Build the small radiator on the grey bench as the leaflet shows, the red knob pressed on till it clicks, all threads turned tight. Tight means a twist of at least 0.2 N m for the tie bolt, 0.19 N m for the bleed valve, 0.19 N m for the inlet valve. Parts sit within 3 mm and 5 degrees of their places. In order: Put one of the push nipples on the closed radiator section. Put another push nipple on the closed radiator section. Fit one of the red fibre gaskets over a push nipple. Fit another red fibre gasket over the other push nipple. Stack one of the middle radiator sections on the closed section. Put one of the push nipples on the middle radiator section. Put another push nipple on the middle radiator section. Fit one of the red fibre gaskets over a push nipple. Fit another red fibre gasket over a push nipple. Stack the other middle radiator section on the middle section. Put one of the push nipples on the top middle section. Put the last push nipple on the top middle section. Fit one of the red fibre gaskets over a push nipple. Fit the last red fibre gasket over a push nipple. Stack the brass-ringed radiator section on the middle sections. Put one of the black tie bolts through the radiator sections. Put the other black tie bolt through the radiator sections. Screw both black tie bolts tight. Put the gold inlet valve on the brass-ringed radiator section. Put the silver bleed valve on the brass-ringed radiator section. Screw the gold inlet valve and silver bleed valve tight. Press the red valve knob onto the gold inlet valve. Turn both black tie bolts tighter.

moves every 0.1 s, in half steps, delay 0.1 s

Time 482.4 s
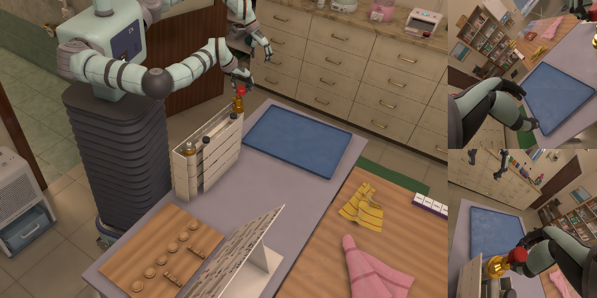C544 R523703538500600500599500516025t510520604i520557605m505559605e456657473 L544702595500600500414501551050t513491605i520429606m506429606e481648667

hold
R496496499
hold
hold
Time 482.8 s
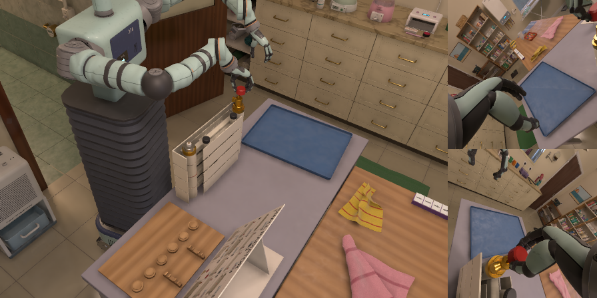C544 R523703538500600500599500516025t513520604i520558605m505559605e456657473 L544702595500600500414501551050t513491605i520429606m506429606e481648667

hold
R492500497
R488504498
R490508498
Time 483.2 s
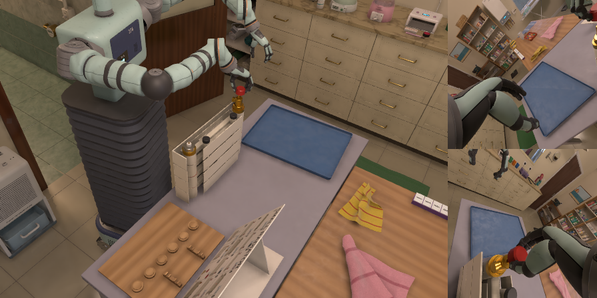C544 R522703538500600500599500516025t513520604i520558605m505559605e456657472 L544702595500600500414501551050t513491605i520429606m506429606e481648667

R494510500
R496512501
R498512499
R498510499
